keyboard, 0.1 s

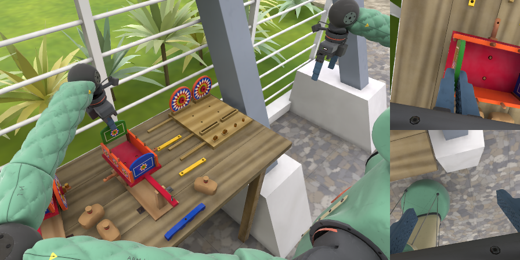R 473 531 910, 0 100 0, 73 0 68, 110. L -287 634 723, 15 98 14, 68 0 -73, 4. Base. Camera 833, 0 67 74, 100 0 0

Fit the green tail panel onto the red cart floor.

L> f8 x4
